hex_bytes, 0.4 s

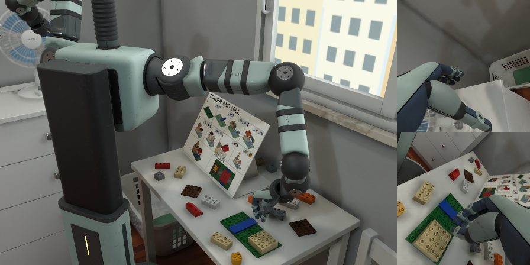R 173 674 834, -1 100 1, -53 -2 85, 4, tips 13 31 105, 20 48 106, 5 48 105, -8 34 56. L -562 333 1424, 0 100 0, -41 0 -91, 81, tips 13 10 103, 18 -89 104, 3 -90 105, -11 -90 102. Base. Camera 792, -1 43 90, 100 1 0

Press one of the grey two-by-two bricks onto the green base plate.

7FB8047A0800800800F1C80080080080080080080080080080080080080480879D800800800000800800800800800800800800800800800800800800800
